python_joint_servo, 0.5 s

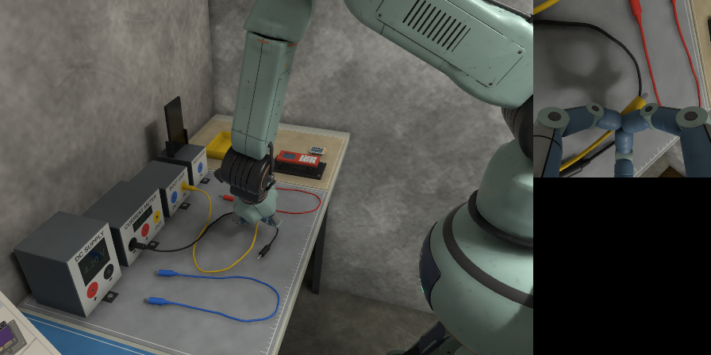R joints -3 51 114 99 -33 41, 445 -107 40, 10 -53 -84, -78 -57 27, 2, tips 0 -9 133, 7 4 129, -8 7 133. Torso joints 316. Base. Camera 210 597 625, 25 -80 -54, -95 -30 0
arm.servo_j([-0.061, 0.884, 1.993, 1.732, -0.583, 0.710])
arm.gripper.move(0.002)
arm.move_thumb(0.000, -0.009, 0.133)
arm.move_index(0.007, 0.004, 0.129)
arm.move_middle(-0.008, 0.007, 0.133)
torso.move(0.316)
base.move(0.000, 0.000, 0.000)

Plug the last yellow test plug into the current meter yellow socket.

arm.servo_j([-0.067, 0.810, 2.080, 1.313, -0.516, 0.796])
arm.gripper.move(0.000)
arm.move_thumb(0.000, -0.004, 0.130)
arm.move_index(0.006, 0.003, 0.129)
arm.move_middle(-0.002, 0.001, 0.128)
